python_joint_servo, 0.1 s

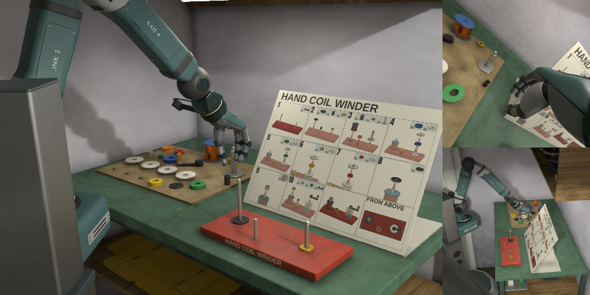R joints 45 11 127 5 -1, 411 -325 109, 0 -1 -100, 72 -70 0, 28, tips 15 25 124, 24 68 126, 7 68 125. Torso joints 608. Base. Camera -767 -462 495, 95 13 -29, 13 -99 -4
arm.servo_j([0.778, 0.191, 2.224, 0.080, -0.012])
arm.gripper.move(0.028)
arm.move_thumb(0.015, 0.025, 0.124)
arm.move_index(0.024, 0.068, 0.126)
arm.move_middle(0.007, 0.068, 0.125)
torso.move(0.608)
base.move(0.000, 0.000, 0.000)

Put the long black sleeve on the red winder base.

arm.servo_j([0.697, 0.300, 2.140, 0.058, 0.000])
arm.gripper.move(0.027)
arm.move_index(0.024, 0.067, 0.126)
